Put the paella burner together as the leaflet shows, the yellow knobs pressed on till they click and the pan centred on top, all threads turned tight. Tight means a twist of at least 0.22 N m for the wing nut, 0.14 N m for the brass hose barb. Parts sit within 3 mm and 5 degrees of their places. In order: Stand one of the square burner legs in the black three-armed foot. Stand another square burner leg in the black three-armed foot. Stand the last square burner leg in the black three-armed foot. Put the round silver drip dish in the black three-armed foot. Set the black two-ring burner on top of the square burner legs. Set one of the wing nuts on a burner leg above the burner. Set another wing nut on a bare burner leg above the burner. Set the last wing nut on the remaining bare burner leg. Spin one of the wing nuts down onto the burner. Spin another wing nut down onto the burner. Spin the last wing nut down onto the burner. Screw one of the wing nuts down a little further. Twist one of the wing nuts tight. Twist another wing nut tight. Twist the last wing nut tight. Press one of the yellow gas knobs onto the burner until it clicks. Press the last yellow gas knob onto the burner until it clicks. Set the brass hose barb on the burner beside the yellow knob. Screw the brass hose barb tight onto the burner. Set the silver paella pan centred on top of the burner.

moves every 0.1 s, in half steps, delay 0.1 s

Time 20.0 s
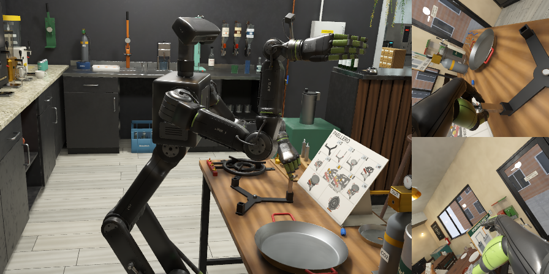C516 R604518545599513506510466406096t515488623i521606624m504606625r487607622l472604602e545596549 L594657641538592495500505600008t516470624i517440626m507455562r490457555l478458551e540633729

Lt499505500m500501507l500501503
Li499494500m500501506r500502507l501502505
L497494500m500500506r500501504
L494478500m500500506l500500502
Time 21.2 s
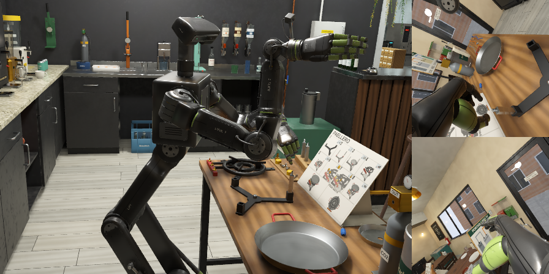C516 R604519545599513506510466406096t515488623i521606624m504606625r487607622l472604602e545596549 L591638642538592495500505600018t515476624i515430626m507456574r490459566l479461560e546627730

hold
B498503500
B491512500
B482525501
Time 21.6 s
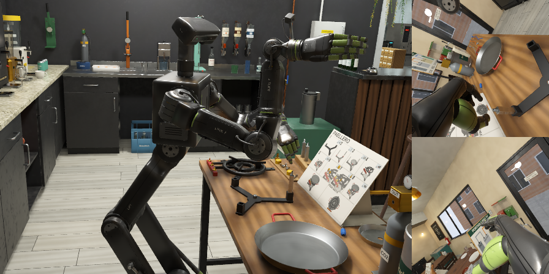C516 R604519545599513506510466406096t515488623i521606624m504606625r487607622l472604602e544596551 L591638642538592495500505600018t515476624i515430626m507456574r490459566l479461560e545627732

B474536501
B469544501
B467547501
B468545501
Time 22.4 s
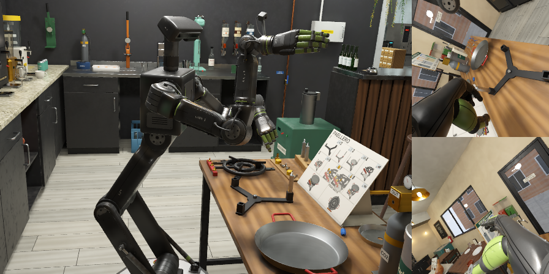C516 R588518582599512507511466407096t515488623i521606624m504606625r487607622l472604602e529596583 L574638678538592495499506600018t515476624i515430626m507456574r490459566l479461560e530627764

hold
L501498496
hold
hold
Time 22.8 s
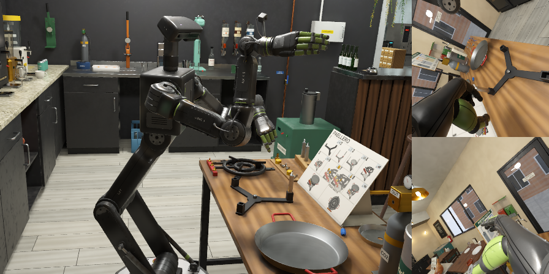C516 R588519580599513507511466406096t515488623i521606624m504606625r487607622l472604602e529596584 L574639677538592495499506600018t515476624i515430626m507456574r490459566l479461560e529627765

hold
hold
hold
hold
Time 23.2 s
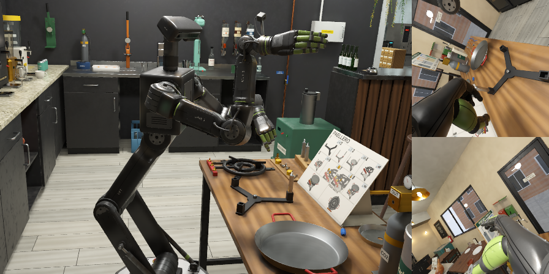C516 R587518582599512507511466407096t515488623i521606624m504606625r487607622l472604602e529596584 L574638678538592495499506600018t515476624i515430626m507456574r490459566l479461560e529627765

hold
L510500519500490500500i500499500
L527500542498478499500
L548504567500466497500
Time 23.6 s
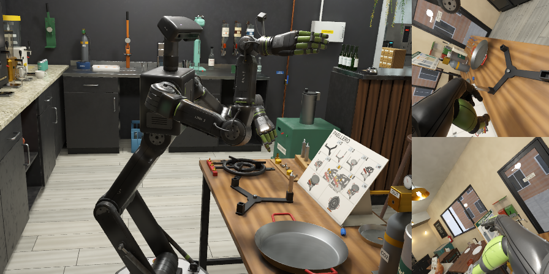C516 R588519581599513507511466407096t515488623i521606624m504606625r487607622l472604602e529596584 L575639679538592496496506600018t515476624i515430626m507456574r490459566l479461560e528627766

L563506583500456497500
L571506593498450496500
L575506599498446496500
L574506601500446497500
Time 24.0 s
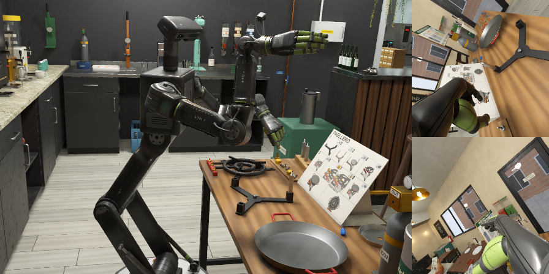C516 R588518582599513507511466407096t515488623i521606624m504606625r487607622l472604602e529596584 L588640696539592507467507594018t515476624i515430626m507456574r490459566l479461560e523625773

L575506599498444499500
L577504601498444499500
L575504599500446500500
L578504599500446500500
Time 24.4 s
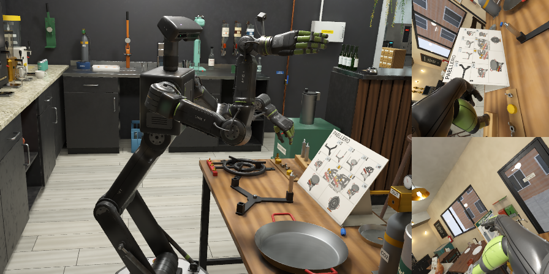C516 R588518582599513507511466407096t515488623i521606624m504606625r487607622l472604602e529596584 L604642718534592521432509573018t515476624i515430626m507456574r490459566l479461560e521624776

L577504598500446503500
L577506598500446503500
L577504598500446503500
L574504595499448504500
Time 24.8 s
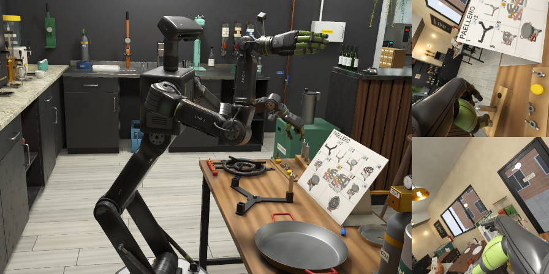C516 R588518582599513507511466407096t515488623i521606624m504606625r487607622l472604602e529596584 L621643740522592532409507541018t515476624i515430626m507456574r490459566l479461560e527623773

L570504587499452504500
L555502568499462504500
L536500544500474503500
L519498521
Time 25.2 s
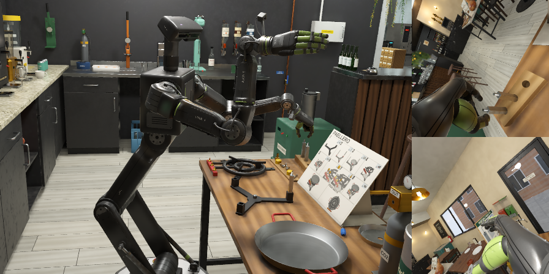C516 R588519582599513507511466407096t515488623i521606624m504606625r487607622l472604602e529596584 L635645760506594535400503508018t515476624i515430626m507456574r490459566l479461560e537618765

hold
L498494499501500498500
hold
L497500500500498500500
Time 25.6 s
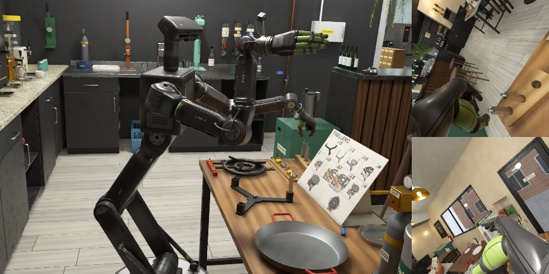C516 R588518582599513507511466407096t515488623i521606624m504606625r487607622l472604602e529596584 L638645763504593536400503502018t515476624i515430626m507456574r490459566l479461560e539616763

L499514504500486500500
L499532510502476501500
L499546510502478501500
L499550510501488498500
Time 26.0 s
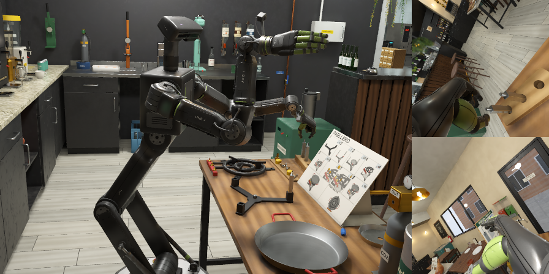C516 R588518582599513507511466407096t515488623i521606624m504606625r487607622l472604602e529596584 L638648764500593536400503492018t515476624i515430626m507456574r490459566l479461560e540616761

L498546509
L498534506
L497516503
hold
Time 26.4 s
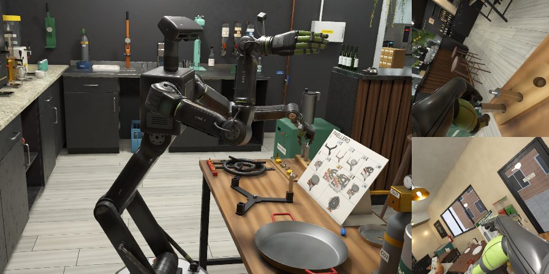C516 R588518582599513507511466407096t515488623i521606624m504606625r487607622l472604602e529596584 L639658766499593536401504487018t515476624i515430626m507456572r490459566l479461560e540619759

Lm499500502
Lt500496500i500506500
hold
Lt500496500i500506500m500500502
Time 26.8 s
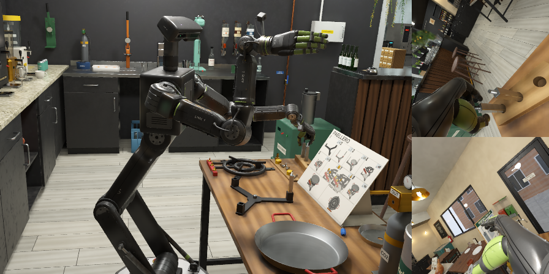C516 R588518581599513507511466407096t515488623i521606624m504606625r487607622l472604602e529596584 L639658766499593536401504487015t515474624i515432626m506456572r490459566l479461560e540619759

L494504500t500496500i500506499
Li500506500
Lt499496500i500505500
Lt500501500i501505500
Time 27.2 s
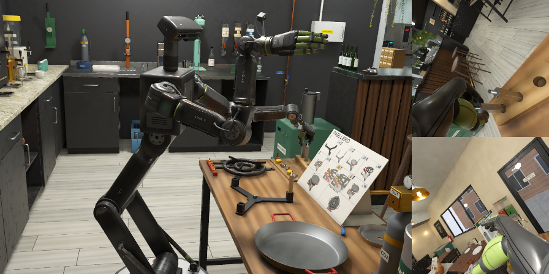C516 R588518582599513507511466407096t515488623i521606624m504606625r487607622l472604602e529596584 L638658766499593536401504487008t515471624i516439626m506456572r490459566l479461560e539619759

Li501506500
Lt500499500i500502500
Lt501487497i502511496m500500501r500500499l500499499
Lt502476493i503519491m500500497r500500497l500500498
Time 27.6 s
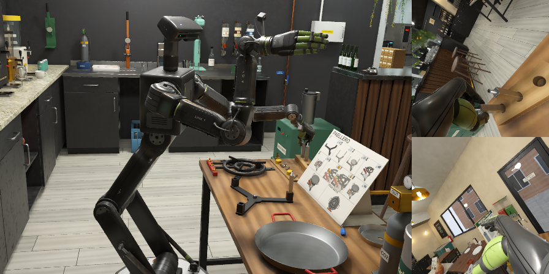C516 R588519582599513507511466407096t515488623i521606624m504606625r487607622l472604602e529596584 L638659766499593536401503487007t515473625i516444626m506456573r490459566l479461560e539619759

Lt504469488i505525487l501500497
Li505523488m500500497r500500497l501499497
Lt505469488i505524488m500500497r500500497l501499497
Lm500500497r500500497
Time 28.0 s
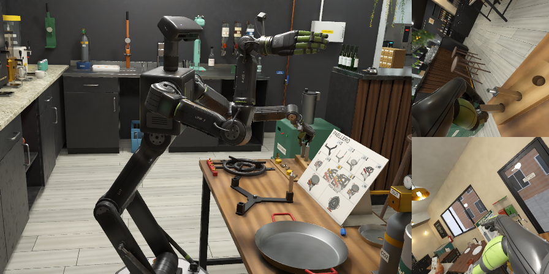C516 R588518582599513507511466407096t515488623i521606624m504606625r487607622l472604602e529596584 L638659766498593536401503487005t514471624i516446625m506456571r490459563l479461557e539619759

Lm500500497r500500497l500500498
Lt503478493i503518492m500500497l500500498
L497496500t503480494i503516493m500500497r500499497l500500498
L497482500t503477492i502519491m500500497l500499498
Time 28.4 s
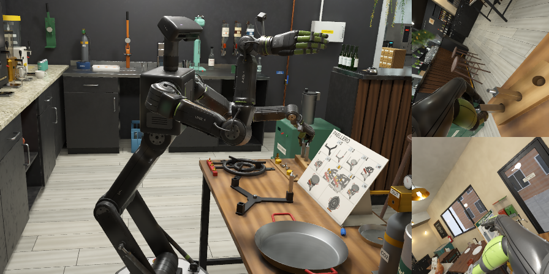C516 R588518582599513507511466407096t515488623i521606624m504606625r487607622l472604602e529596584 L638659766498593536401503487004t514470624i518445625m506455567r490459559l479460554e539619759

L497466500t504480494i500518492m500500497r500499498
L498452499t504486496i501512495l500499499
L495446496r499499499l500499499
L489438491500506500500t503484495i495515493
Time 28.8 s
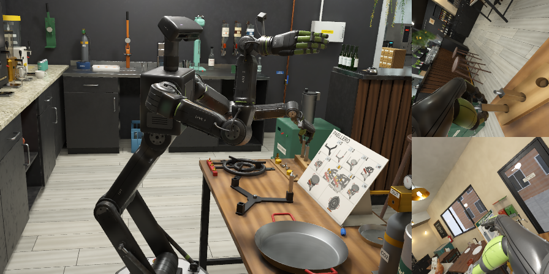C516 R588518582599513507511466407096t515488623i521606624m504606625r487607622l472604602e529596584 L638652766498593536401503487004t515469624i521444626m506455563r490458557l478459551e540617760

L479432482500516500500t504481494i501519492r499499499
L453450460501534498500t504479493i504521491
L429474436501554496500t504476491i504524489
L412488424501564496500t503473490i505526488
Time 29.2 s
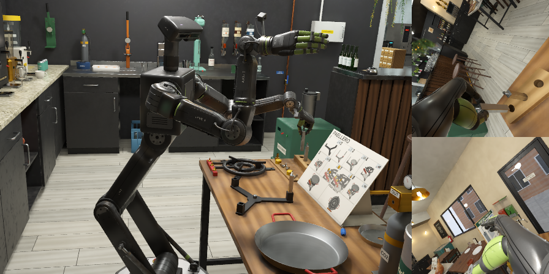C516 R588518582599513507511466407096t515488623i521606624m504606625r487607622l472604602e529596584 L634642762504593537400504500004t516469624i516444625m506455563r489457556l478458551e537618765

L408492420501568496500t503472489i506527487
L407494418501570498500
L409494419501570498500
L410494420501568498500e454486547
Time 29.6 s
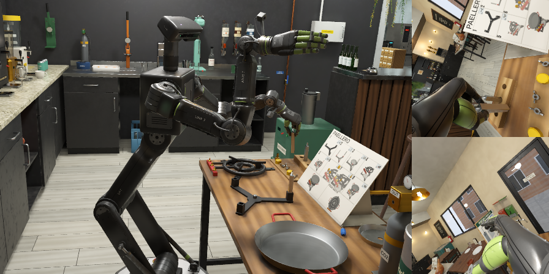C516 R587518582599513507511466407096t515488623i521606624m504606625r487607622l472604602e529596584 L616640745524592531412507547004t516469624i516444625m506455563r489457556l478458551e522622778

L410494420500568500500
L410494420500570500500
L410494420500570500500
L412494421502570501500
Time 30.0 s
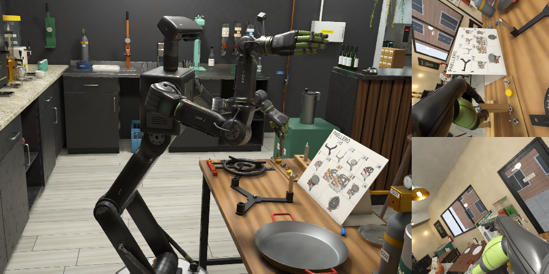C516 R588518582599513507511466407096t515488623i521606624m504606625r487607622l472604602e529596584 L595639725539591515451506587004t516469624i516444625m506455563r489457556l478458551e512618788

L413494423502568501500
L413494420502570501500
L415494421502570501500
L415494421500568503500t502472489
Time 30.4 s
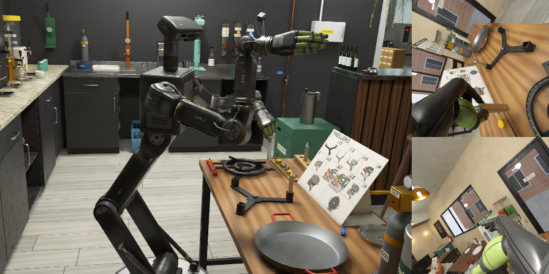C516 R588518582599513507511466407096t515488623i521606624m504606625r487607622l472604602e529596584 L579639710542591499493504600004t516469624i516444625m506455563r489457556l478458551e512617789

L415494421500568503500
L416492423502568504500
L415492421502570504500
L416492420502570504500
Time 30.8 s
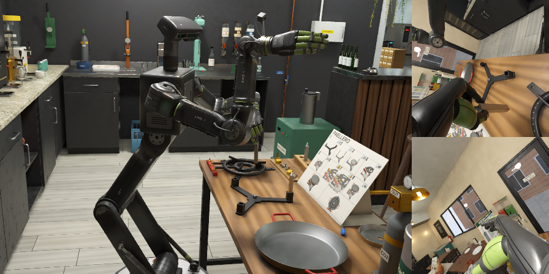C516 R588518582599513507511466407096t515488623i521606624m504606625r487607622l472604602e529596584 L561638694535592481542503591004t516469624i516444625m506455563r489457556l478458551e519620782

L419496422502568504500
L433508434503556503500
L447524449503544503500
L467534471500526503500
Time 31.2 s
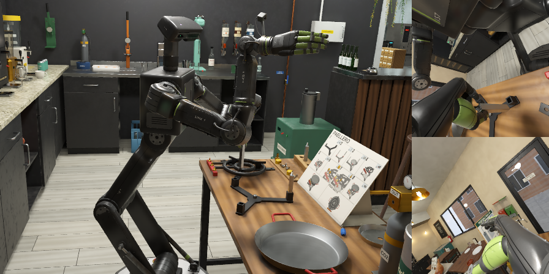C516 R588519581599513507511466407096t515488623i521606624m504606625r487607622l472604602e529596584 L543639676520593469581502558004t516469624i516444625m506455563r489457556l478458551e531625764

L484536488499512502500
L493524499
L497508500500500500500
hold
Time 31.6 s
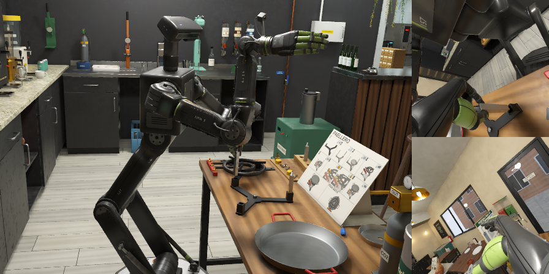C516 R588518581599513507511466407096t515488623i521606624m504606625r487607622l472604602e529596584 L539645673516593467586503551004t516469624i516444625m506455563r489457556l478458551e530628762

R497498500
hold
L500504497501498498500
L500510494504496498500
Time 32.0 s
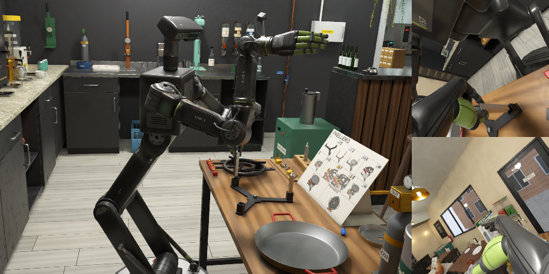C516 R588519581599513507511466407096t515488623i521606624m504606625r487607622l472604602e529596584 L540646673516593468586503551004t516469624i516444625m506455563r489457556l478458551e530628762

L498512493504496498500
L498510493503498497500
L498510496t502473489i506527486
L498506499
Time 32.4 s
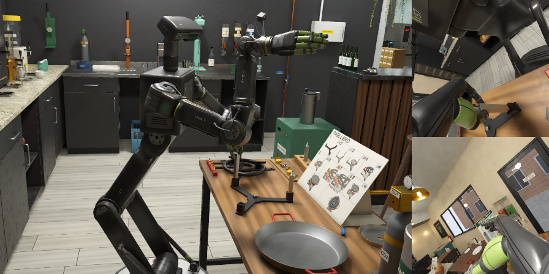C516 R588518581599513507511466407096t515488623i521606624m504606625r487607622l472604602e529596584 L540649671518594470585500553004t515469624i516444625m506455563r489457556l478458551e530629761

L497502500
L498502499
L500502500
L500502503
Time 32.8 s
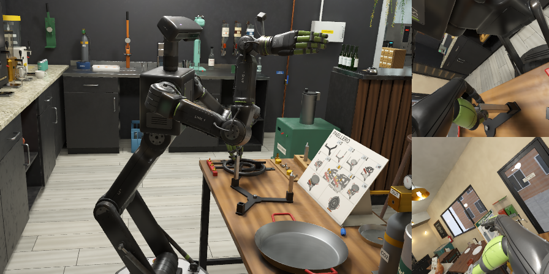C516 R588518582599513507511466407096t515488623i521606624m504606625r487607622l472604602e529596584 L540649671518594470585500553004t515469624i516444625m506455563r489457556l478458551e530629761

L499502507
L498502506
L496502502t503472489i505526487
L496504499
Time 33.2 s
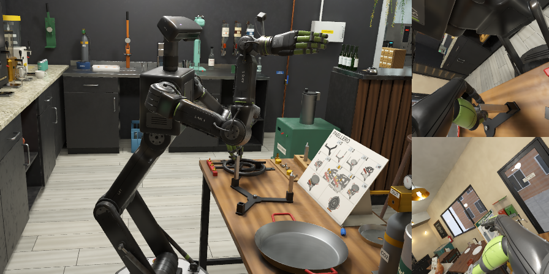C516 R588518581599513507511466407096t515488623i521606624m504606625r487607622l472604602e529596584 L540649672518594470585500553004t514469624i516444625m506455563r489457556l478458551e530629761

L498508499
L500510500
L500510500503498500500
L499510502t508472489
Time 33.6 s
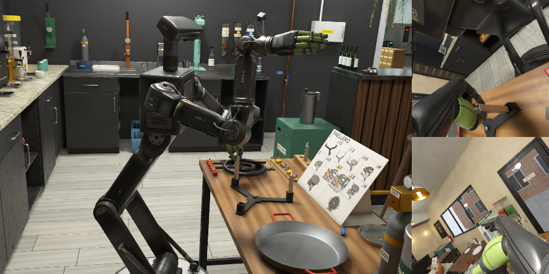C516 R587518581599513507511466407096t515488623i521606624m504606625r487607622l472604602e529596584 L540650671518593470585500553003t511468624i517445625m506455563r489457556l478458551e530629761

hold
L500510503
hold
L500502503
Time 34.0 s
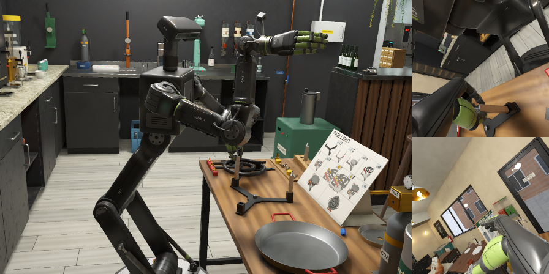C516 R587518581599513507511466407096t515488623i521606624m504606625r487607622l472604602e529596584 L540650671519594470585500553003t511469624i517445625m506455563r489457556l478458551e530629761

L499494502
L500486500
L500482500
L499484502
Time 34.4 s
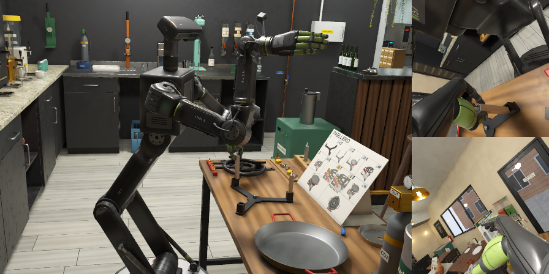C516 R588519581599513507511466407096t515488623i521606624m504606625r487607622l472604602e529596584 L540649672519594471585500553004t513469624i517445625m506455563r489457556l478458551e530628761

Lt508472488
hold
L497498500
L497498500499500502500
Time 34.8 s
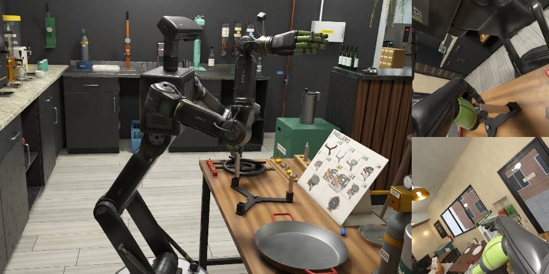C516 R588518581599513507511466407096t515488623i521606624m504606625r487607622l472604602e529596584 L540647672519594471585500553004t515469624i517444625m506455563r489457556l478458551e531628761

L496502505496492505500
L496506510493484508500
L496506510495488506500
L496504505t503472489i504525487
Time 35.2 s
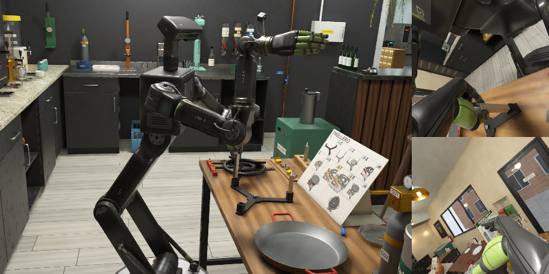C516 R588518581599513507511466407096t515488623i521606624m504606625r487607622l472604602e529596584 L539648673517594470581505559004t517469624i517444625m506455563r489457556l478458551e528629764

L498502499
L498502496i505527486
L500500497
L500500503
